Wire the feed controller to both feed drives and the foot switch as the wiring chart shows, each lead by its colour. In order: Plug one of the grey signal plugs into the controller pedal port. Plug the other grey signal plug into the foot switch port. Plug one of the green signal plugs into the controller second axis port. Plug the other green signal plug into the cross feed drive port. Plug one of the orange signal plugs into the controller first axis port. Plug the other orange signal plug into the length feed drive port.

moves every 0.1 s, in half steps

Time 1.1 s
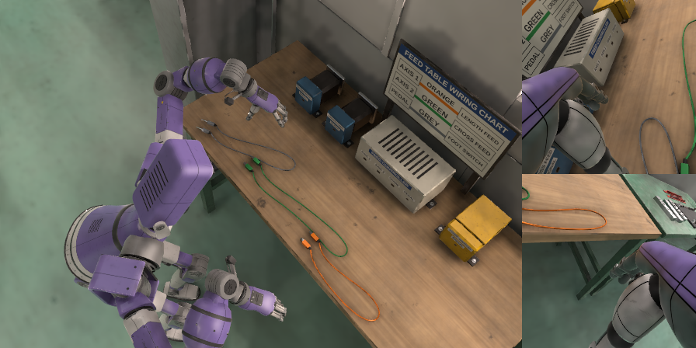C561 R494861338500600500598500479096t515488623i521606624m504606625r487607622e437835279 L499835488500600500402500521096t515512623i521394624m504394625r487393622e418826519

hold
Rm500498500
Ri498500500m500481499r500489501
Ri496500500m500456485r500458494
Ri495500500m502444462r502436467
Rm502458456r503448447
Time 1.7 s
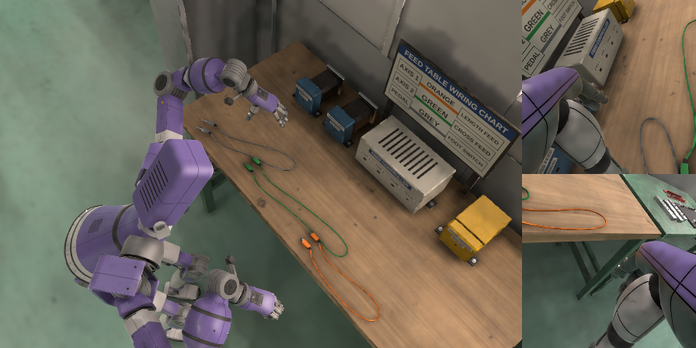C561 R494861338500600500598500479076t515488623i517605624m505553600r488551604e437835279 L499835488500600500402500521096t515512623i521394624m504394625r487393622e418826519

Ri498500500m502481468r502476456
Rr501496478
Rm500498493r500499493
Rm500500495r500500495
B500500502
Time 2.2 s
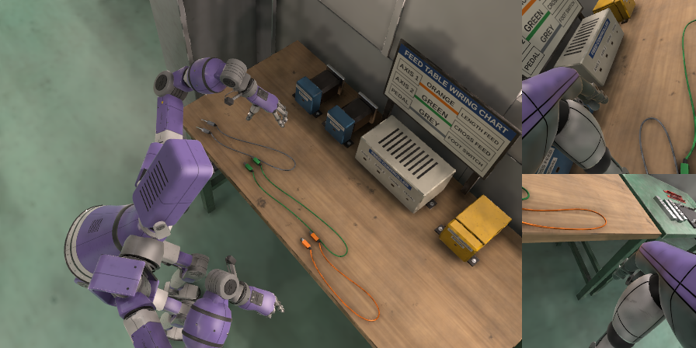C561 R494861338500600500598500479072t515488623i516605624m506543575r490540567e437835279 L499835488500600500402500521096t515512623i521394624m504394625r487393622e418826519

B501498509
B502497518
B504495528
B505494537
B506492545
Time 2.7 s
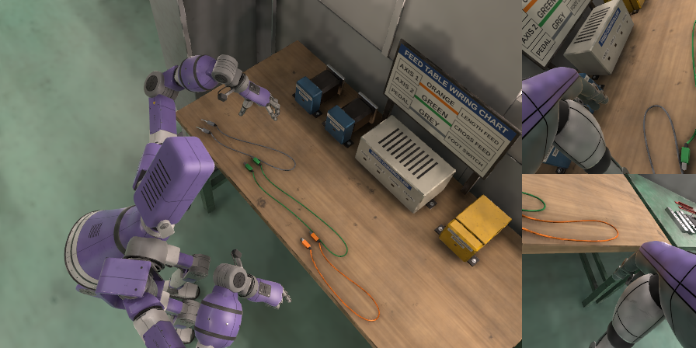C561 R501861346500600500599500488072t515488623i516605624m506544574r490540566e447835280 L492835495500600500401500512096t515512623i521394624m504394625r487393622e410826518

B507491552
B508490559
B509489567
B509488572
B510487576
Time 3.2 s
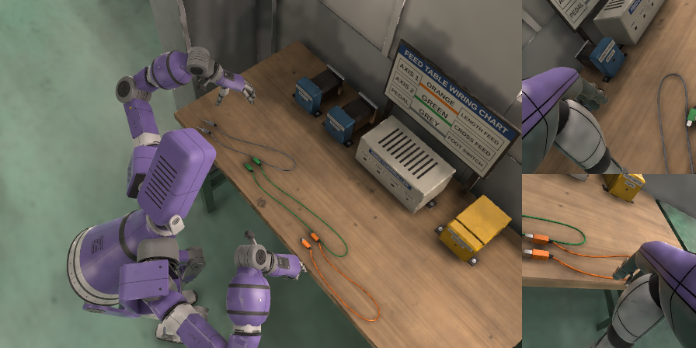C561 R514861367500600500599500511072t515488623i516605624m506544574r490540566e475835290 L470835510500600500401500489096t515512623i521394624m504394625r487393622e387826514

B511486580
B511486582
B511486585
B512486586
B511486583
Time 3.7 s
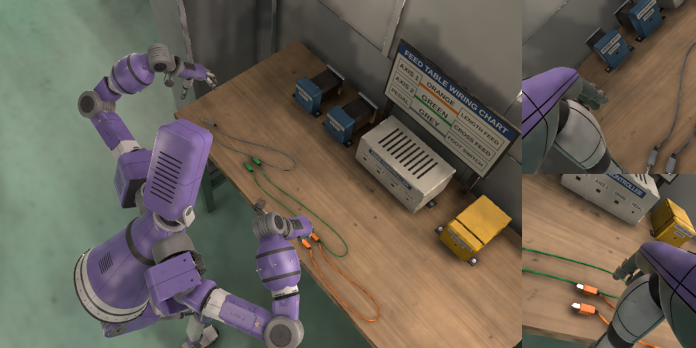C561 R522861394500600500593500538072t515488623i516605624m506544574r490540566e509835313 L441834521500600500407500462096t515512623i521394624m504394625r487393622e357826500

B511486583
B511487579
B511487577
B510488573
B508489566
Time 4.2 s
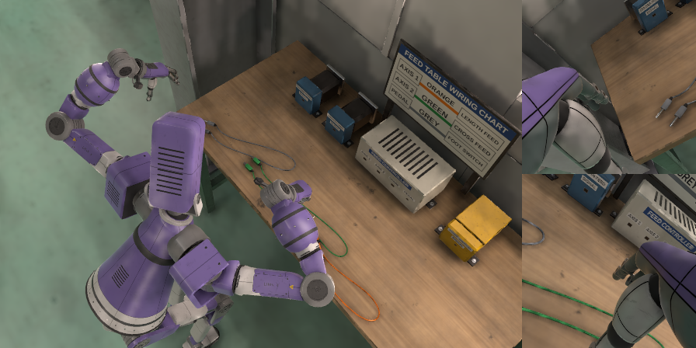C561 R523861425500600500578500563072t515488623i516605624m506544574r490540566e533835343 L409835523500600500422500437096t515512623i521394624m504394625r487393622e334826479

B507490560
B507491553
B506492545
B505493537
B504495529
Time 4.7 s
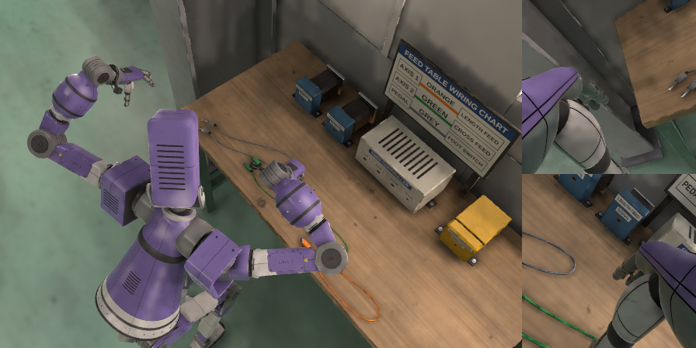C561 R518861445500600500564500577072t515488623i516605624m506544574r490540566e543835365 L387835519500600500436500423096t515512623i521394624m504394625r487393622e323826463

B502497519
B501499510
hold
hold
hold
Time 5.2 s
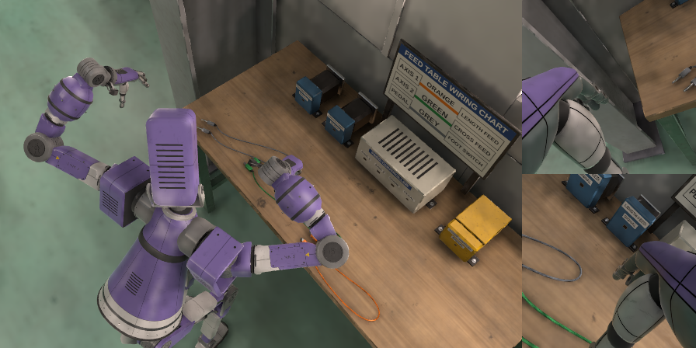C561 R517861448500600500562500578072t515488623i516605624m506544574r490540566e545835370 L384835519500600500438500422096t515512623i521394624m504394625r487393622e321826459

hold
L496500498
R500494500t500506501i499495501 L477500489
R500486500t500511501i499489501 L455500479
R500482500t500511501i500488501 L430500469
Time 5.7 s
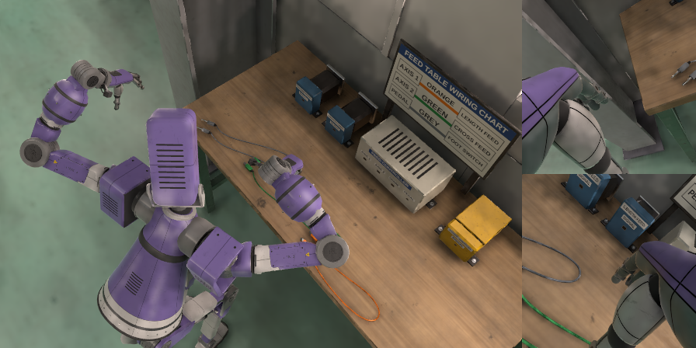C561 R517859448500600500562500578060t515496624i515597625m506544574r490540566e545834370 L378835516500600500438500422096t515512623i521394624m504394625r487393622e319826454

R500482500t500513500i500487500 L415500463
R498482500t500513500i500487500 L413500462
R498484500t500513500i500487500 L424500467
R500484500t500514500i500487500 L440500474
R500482500t500512500i500488500 L459500481
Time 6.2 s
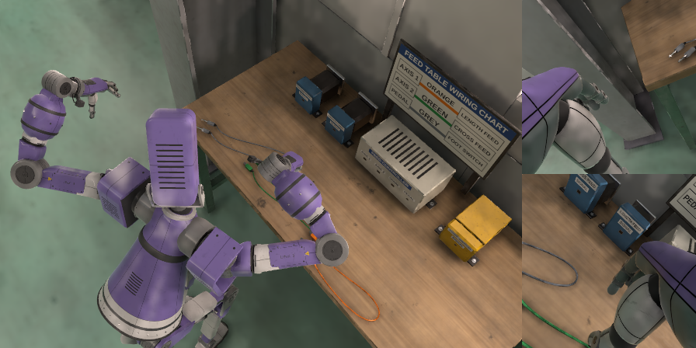C561 R517854448500600500562500578031t515515624i515577625m506544574r490540566e545832371 L359835507500600500438501422096t515512623i521394624m504394625r487393622e315829437

R500482500t500510500i500488500 L475498490
R500484500t500508500i500488500 L488500495
Rt500509500i500495500
Rt500508500i500495500 L500500500
Rt500508498i501490498m500500499r500500499
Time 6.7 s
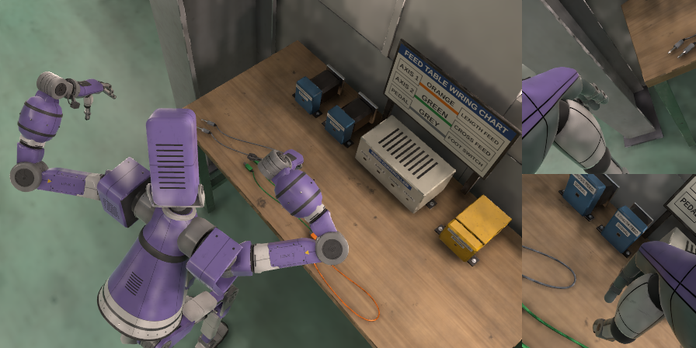C561 R517852448500600500562500578011t515528624i515565625m506544574r490540566e544831372 L357835506500600500438500422096t515512623i521394624m504394625r487393622e314829435

Rt500501500i500498500m500500501r501500500
Rt500504499i500496499m501500500r500500499
R502500504t501514496i502488496m500500498r500501498
R503498510504498496500t500499500i499500500m499500500r499500500
R505494518505494492500t500496501i499505501m500500501r500500501
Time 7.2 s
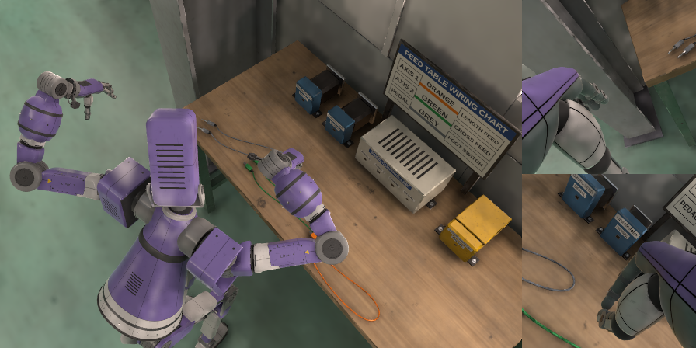C561 R517851449502600502561497579000t516536622i516556623m506543573r490540565e544831373 L357835506500600500438500422096t515512623i521394624m504394625r487393622e314829435

R506492528509490487500e498494506
R509490540513488483500i499505501e499492508
R509486548515484479500e499492510
R512480555516480473500e497492516
R512474563520476467500e497496518
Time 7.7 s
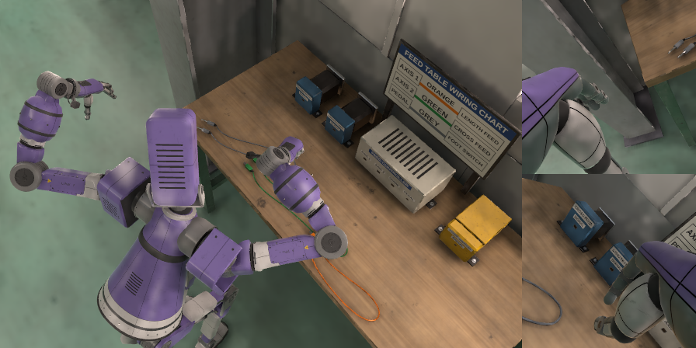C561 R520847462520597515547477585009t515530624i515563625m507544575r490540566e544829375 L357834506500600500438500422096t515512623i521394624m504394625r487393622e314829435

R511468569523474460500e497492516
R507464572523472454500e495490520
R501456574522468444500e495490522
R493450577524464436500e494490524
R485446577523462428500e494492526
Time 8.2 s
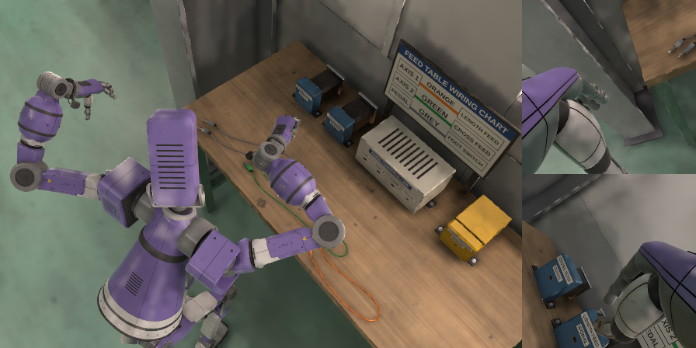C561 R522837480550577539509450586009t515530624i515563625m507544575r490540566e543826382 L357835506500600500438500422096t515512623i521394624m504394625r487393622e314829435

R475442574521462422500e492490527 Le498504502
R459442571520460412500e492488529
R442446564520458404500e488488531
R427450555519458399500e488488529
R411460548519458393500e490488527
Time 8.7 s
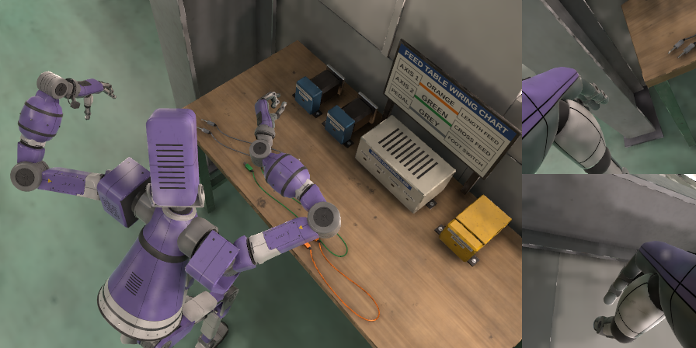C561 R509819500568509573434463565009t515530624i515563625m507544575r490540566e540823389 L357835506500600500438500422096t515512623i521394624m504394625r487393622e314830436

R392472539521458388500e486484531
R384486528523460388500e486488531
R375504516523458386500e486494531
R372522504524460384500e486492529
R377540496526462384500e484488529
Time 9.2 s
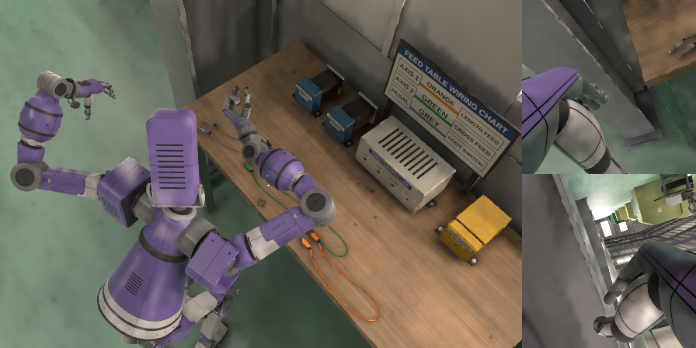C561 R475817505512446584415538536009t515530624i515563625m507544575r490540566e536819398 L357835506500600500438500422096t515512623i521394624m504394625r487393622e314830436

R387556493528464384500
R401566492532466380500
R420572495540468377500
R440574502546470377500
R460574509548474379500
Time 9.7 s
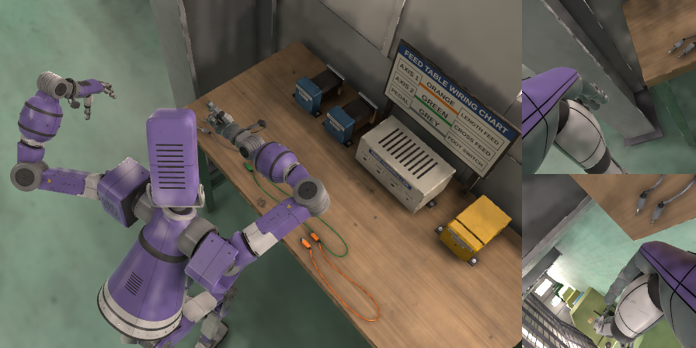C561 R451835504430456556481587545009t515530624i515563625m507544575r490540566e531818406 L357835506500600500438500422096t515512623i521394624m504394625r487393622e314830436

R479574513548474383500
R493572520547474385500
R512570525543476393500e482498525
R522560527540478401500e479488521
R528554528534480410500e481494521
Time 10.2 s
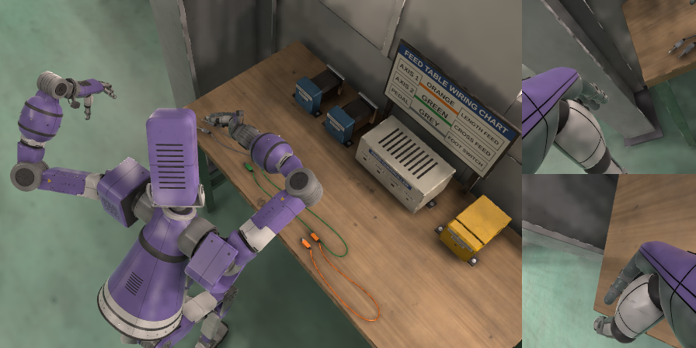C561 R451856508408525532540549577009t515530624i515563625m507544575r490540566e526816413 L357835506500600500438500422096t515512623i521394624m504394625r487393622e314830436

R532542530527484420500e483496519
R536534530523488428500e485498517
R536526526520490439500e487496513
R530518522515492449500e489496511
R525512518511494461500e493500509
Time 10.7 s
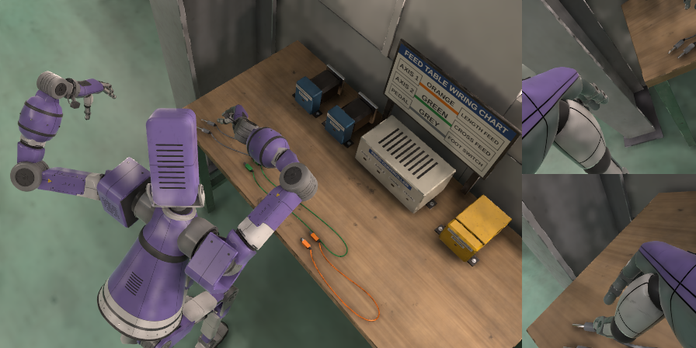C561 R460865515432566531548507588009t515530624i515563625m507544575r490540566e522815417 L357834506500600500438500422096t515512623i521394624m504394625r487393622e314830436

R519508513508496473500e495504508
R512506507505498484500
hold
R500500500500500498500
hold
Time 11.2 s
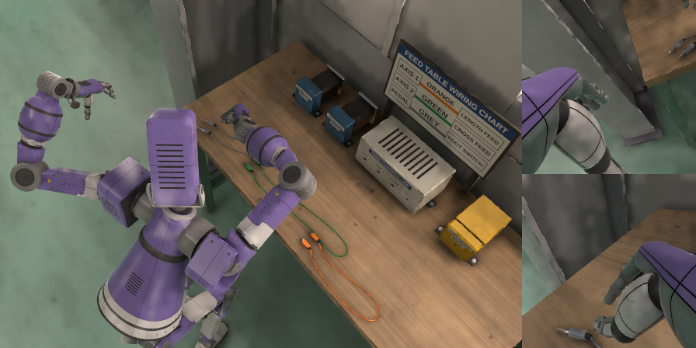C561 R463866516439572532547500588009t515530624i515563625m507544575r490540566e521815418 L357835506500600500438500422096t515512623i521394624m504394625r487393622e314830436

hold
R488512505
R475524512
R461540521
R454546525
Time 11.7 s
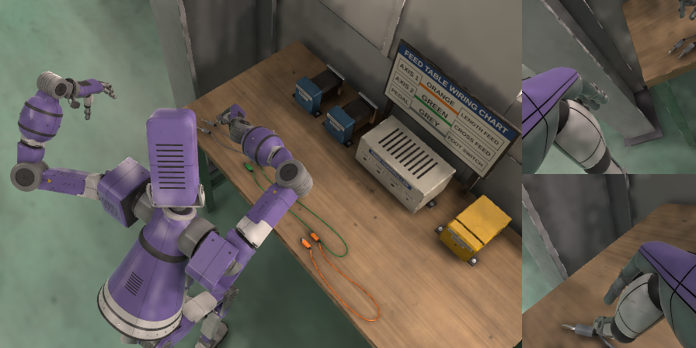C561 R457872519439572532547500589009t515530624i515563625m507544575r490540566e519819422 L357835506500600500438500422096t515512623i521394624m504394625r487393622e314830436

R453554523
R459554521
R473552514
R486546507
R496534502
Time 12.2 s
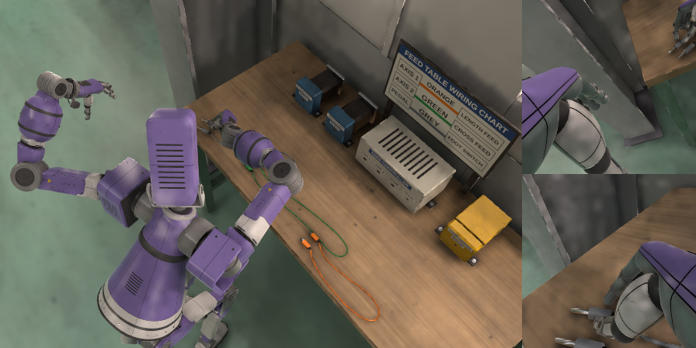C561 R450884523438572532547500589009t515530624i515563625m507544575r490540566e514831430 L357835506500600500438500422096t515512623i521394624m504394625r487393622e314830436

R498522500
R498514500
R500506500
hold
R500504500t499500500
hold
Ri500501501
Rt499502501i500499501
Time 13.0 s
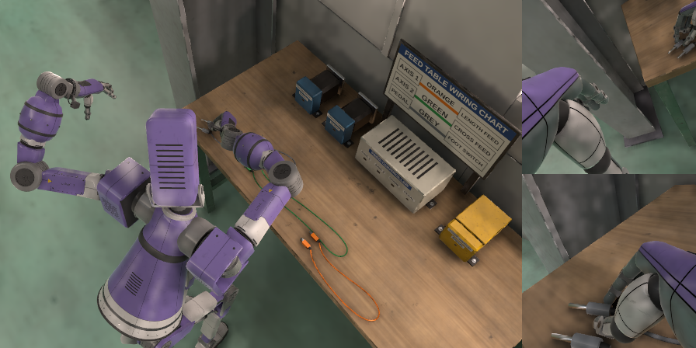C561 R449887523438572533547500588009t516530624i515563625m507544575r490540566e514834430 L357834506500600500438500422096t515512623i521394624m504394625r487393622e314830436

Rt499504500i500496500
Rt499505500i500495500
Rt499506500i501493500
Rt499503500i501496500
Rt499505498i501495498m500500499r500500499
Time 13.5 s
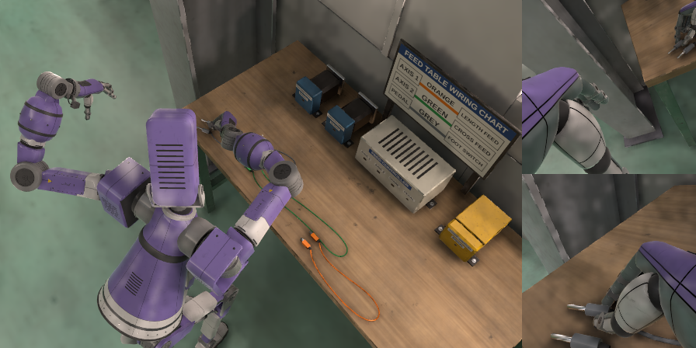C561 R450886523438572533547500588004t516533625i516559627m507544575r490540566e514834430 L357834506500600500438500422096t515512623i521394624m504394625r487393622e314830436

Rt500510496i502490495m500500497r500500497
Rt500515495i502486494
R500500500m500500497r500500497
R500482500500502502500m500500497r500500497e500484498
R502458498500506506500t500512496i502490496m500500497e505472492
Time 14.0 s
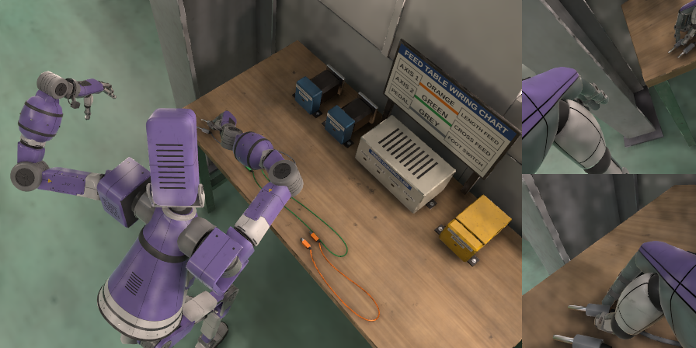C561 R449886523438571533547500588002t516534624i516558625m507544571r490540562e514833430 L357835506500600500438500422096t515512623i521394624m504394625r487393622e314830436

R515434489499512514500t501507498i501494498m500500497r500500497e519462479
R532426476497516520500t501506498i501495499m500500497r500501497
R563440454498522526500t501507498m500500497
R588468436498526530500i501493498m500500497
R601486425496528534500t501508498i501491497m500500497r500501498e586526400
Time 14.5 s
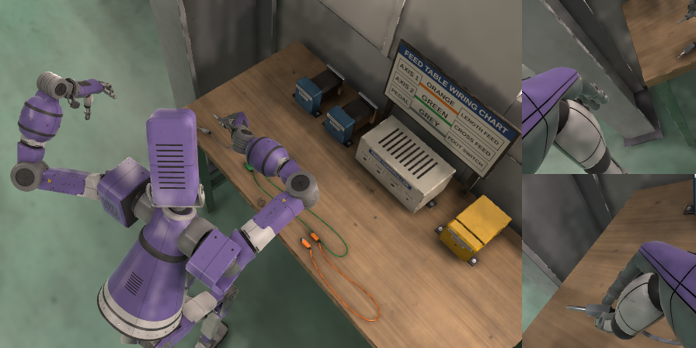C561 R464870513431557545562514577003t515534624i516559625m507544566r490541558e526828417 L357835506500600500438500422096t515512623i521394624m504394625r487393622e314830436

R603492423496526534500t501509497i501490496e577524391
R601494423496526532500t502511496i502489496m500501498e567526385
R601494423496526532500t502513496i502489496r500501499e554522382
R601494423496526532500t502515496i502488496e542520381
R603492423498528534500t502514496m500500499e532516376
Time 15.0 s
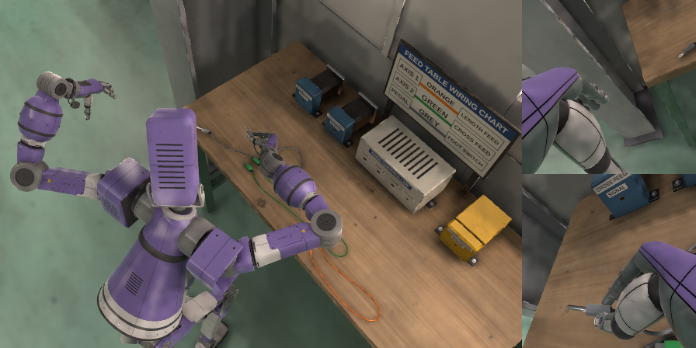C561 R491867493430538561572536560003t516534624i516558625m507545563r490543556e542834387 L357835506500600500438500422096t515512623i521394624m504394625r487393622e314830436

R601496423496528534500
R599492423496526532500i502487495
R601494423496526532500
R601496425498528532500t502512496i502488496
R601498423498528532500t502511497i501490497
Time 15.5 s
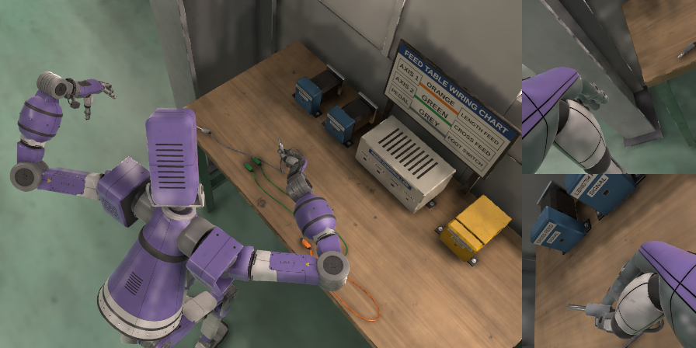C561 R517865474439519577570558541003t516534624i516558625m507545563r490543556e544838356 L357835506500600500438500422096t515512623i521394624m504394625r487393622e314830435

R599498423496526532500t502506498i501494498
R601500423496526532500t502505498i501494498m500500501
R599502425498526532500r500500501
R597504425498526532500t501506498m500500502
R597504425496526530500i500495499
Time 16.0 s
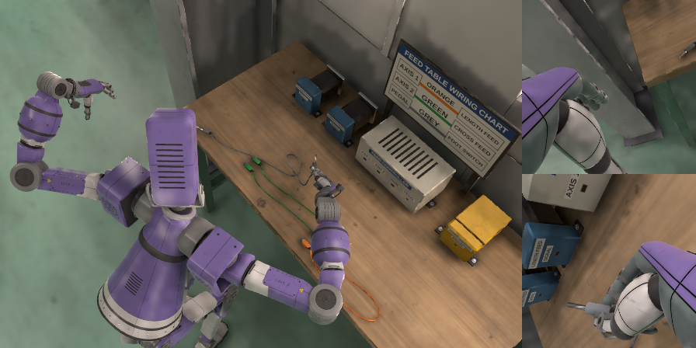C561 R544864454456505590557578524003t517533624i516559625m507545564r490543557e537840333 L357835506500600500438500422096t515512623i521394624m504394625r487393622e314830435

R599506425496526530500
R597508427498526530500t500507498i501494498r500499501
R597510425498526530500t500508498i501491497
R599510423496526532500t500509498i502490497m500500499r500500499e482506473
R599508425496526532500t501510497i502489496e489506483
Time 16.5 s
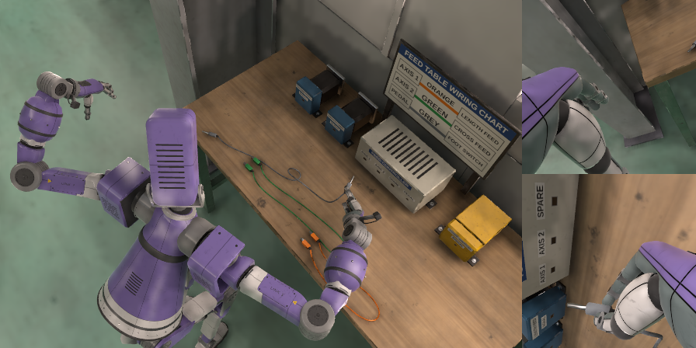C561 R571867435477499597537592510003t517534624i516559626m507545564r490542557e531841323 L357835506500600500438500422096t515512623i521394624m504394625r487393622e314830436

R597508427496526530500t500512497i502487496m500500498e493504490
R599508425498528530500t501513496i502486495e498500498
R596512432498526530500
R593522452496526528500
R587532476496524526500t501513496
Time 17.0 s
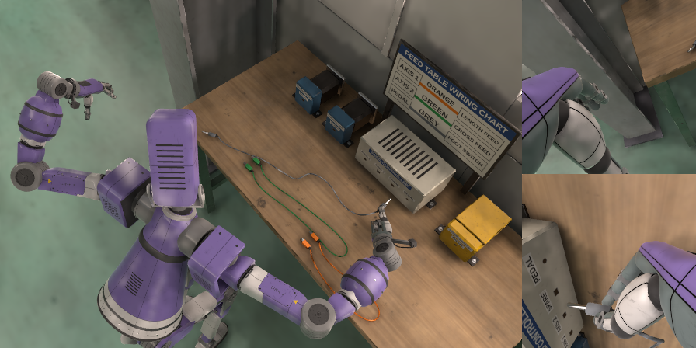C561 R594869419499498600514599502002t517534624i516558625m507545563r490543556e532842324 L357834506500600500438500422096t515512623i521394624m504394625r487393622e314830436

R570536503497520522500e531496552 Le500502500
R551534519499514516500e527494548
R534524522499510510500
R519522515498508506500
R511512509498504504500t500511497i502488496
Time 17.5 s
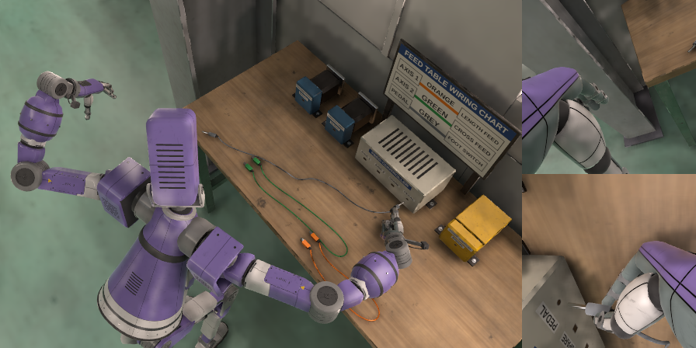C561 R608877422511500599500600500002t517534624i516558625m507545563r490543556e538841335 L357835506500600500438500422096t515512623i521394624m504394625r487393622e314830436

Rt500507498i501492497
R502500502t500505499i501494498m499500501
Rr500500501
Rm500500502
Rt500506498
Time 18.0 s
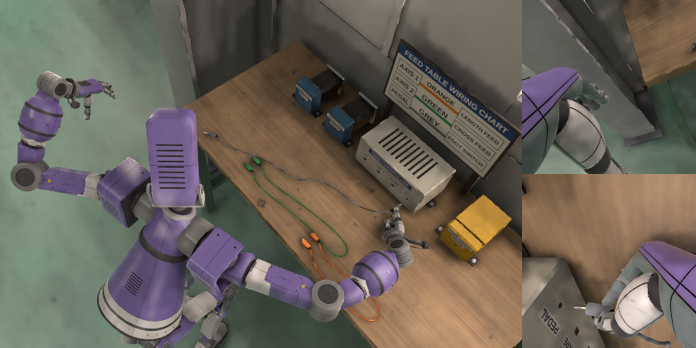C561 R608878422511501599500600500003t517534625i516559625m507545564r490543557e538841336 L357835506500600500438500422096t515512623i521394624m504394625r487393622e314830436

hold
R504500502504496496500
R508500503507490491500
R510502505505492492500
R508502505
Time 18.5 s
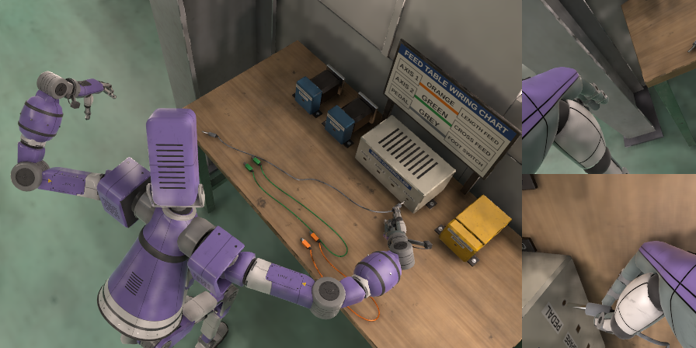C561 R610878423507497600504600503003t516534624i516559625m507545565r490543557e539842338 L357835506500600500438500422096t515512623i521394624m504394625r487393622e314830436

R506500506
R504500504
R506500504
R506500504
R504500504
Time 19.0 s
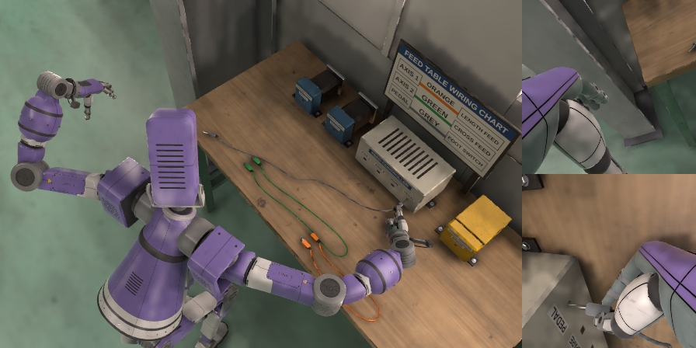C561 R611878424507497600504600503003t516534624i516559625m507545565r490543557e540842340 L357835506500600500438500422096t515512623i521394624m504394625r487393622e314830436

R504500506
R504500504
hold
hold
hold
R502498502t501510497i502490497
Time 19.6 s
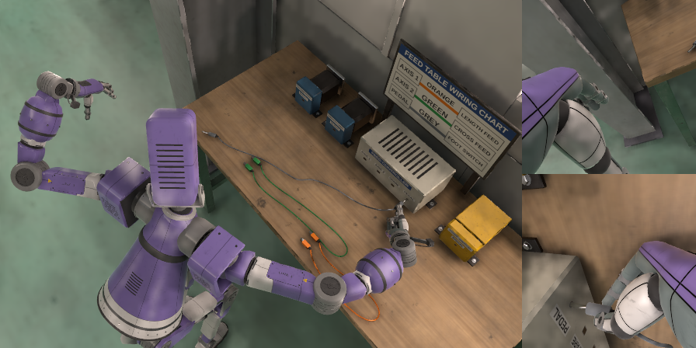C561 R612878425507497600504600503003t516534624i516559625m507545565r490543557e541842341 L357835506500600500438500422096t515512623i521394624m504394625r487393622e314830436

R506498504i502489497m500500499
R507498508t501511497i502489496r500500499
R509500507t500510497m500500498
R509500507
R509500507t501513496i502487496
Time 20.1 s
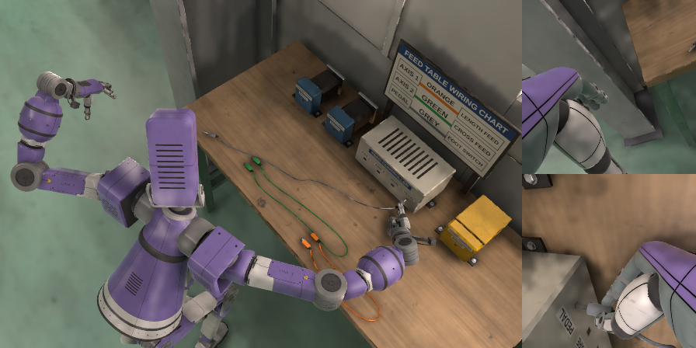C561 R613878426507497600504600503002t515534624i516558625m507545563r490543556e541842344 L357835506500600500438500422096t515512623i521394624m504394625r487393622e314830436

R509498507t502515495i502485495
R509498509t504518494i503483493
Rt504520493i503481492
Rt505522492i504479491
Rt504523491i504478490
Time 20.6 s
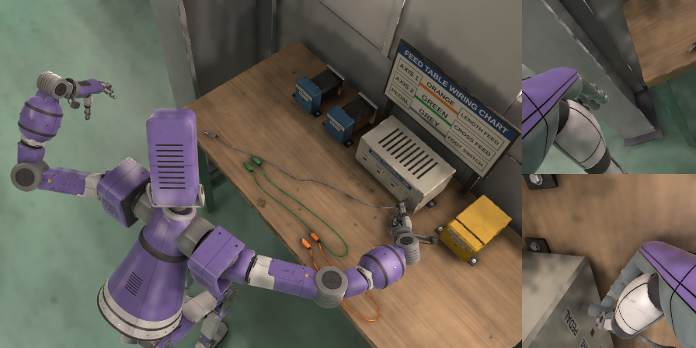C561 R614877426507497600504600503001t515535624i516557625m507545563r490543556e542842346 L357834506500600500438500422096t515512623i521394624m504394625r487393622e314830436

hold
Rt503517494i503483494
R500500502t501506498i501494498
R500500500t500499500i500501500
R498500500t500498500
R496500500t500498500i500501500
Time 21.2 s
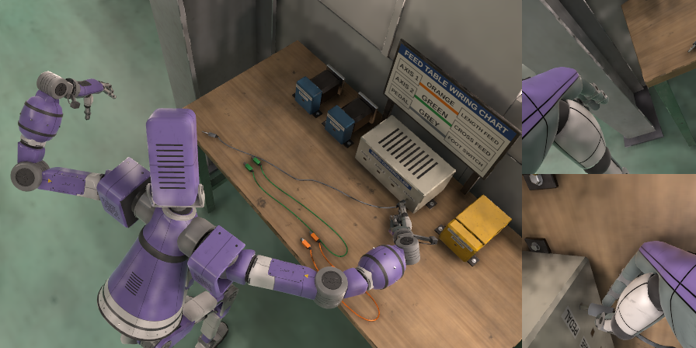C561 R614877426507497600504600503004t515533624i516559625m507545563r490543556e542842346 L357835506500600500438500422096t515512623i521394624m504394625r487393622e314830436

R492500499i500501500
R486500497t500499500
R482500493i500500499
R481498491
R488498495
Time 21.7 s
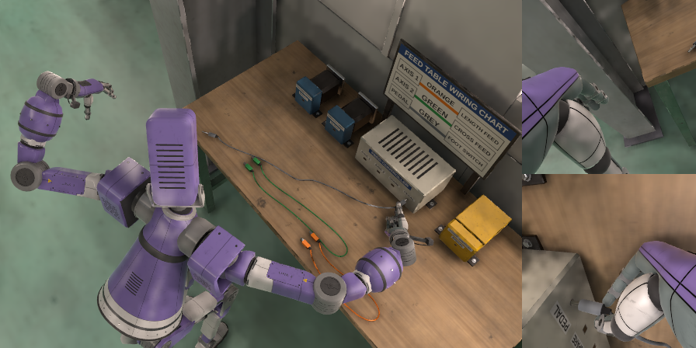C561 R611877425507497600504600503006t515532624i516560625m507545563r490543556e540842341 L357835506500600500438500422096t515512623i521394624m504394625r487393622e314830436

R496500498
Ri500501501m500499505r500498504
Rt500502500i500500501m499499512r500498510
Rt500504500i500497500r500498509
Ri500495500
